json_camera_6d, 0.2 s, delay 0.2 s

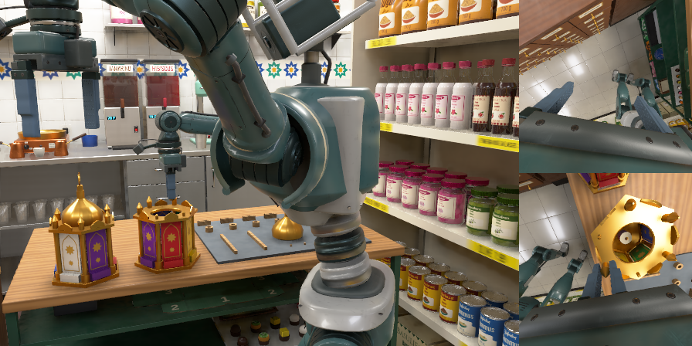R -254 60 1341, 1 98 18, -33 -17 93, 16. L -275 -69 657, 1 98 19, 31 -18 93, 110. Base. Camera 538, -1 -98 -19
{"right": {"position": [-0.254, 0.060, 1.341], "rotation": [-0.944, 0.071, -0.323, -0.331, -0.169, 0.929], "gripper": 0.016}, "left": {"position": [-0.275, -0.069, 0.657], "rotation": [-0.949, -0.052, 0.310, 0.314, -0.181, 0.932], "gripper": 0.110}, "base": [0.000, 0.000, 0.000]}

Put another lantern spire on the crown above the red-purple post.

{"right": {"position": [-0.295, 0.076, 1.326], "rotation": [-0.944, 0.067, -0.324, -0.331, -0.172, 0.928], "gripper": 0.000}, "left": {"position": [-0.275, -0.069, 0.657], "rotation": [-0.949, -0.052, 0.310, 0.314, -0.181, 0.932], "gripper": 0.110}, "base": [0.000, 0.000, 0.000]}
